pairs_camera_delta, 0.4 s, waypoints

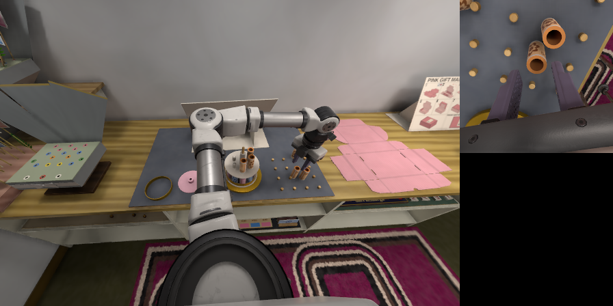R 292 46 644, 0 67 74, 52 64 -57, 36. Base. Head -3 48. Camera 614, 0 -67 -74

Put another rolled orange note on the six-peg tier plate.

position x=+0 y=+19 z=+21 rotation rx=+0.0 ry=+0.2 rz=-0.2 | base forward=+0 left=+0 turn_left=+0.0
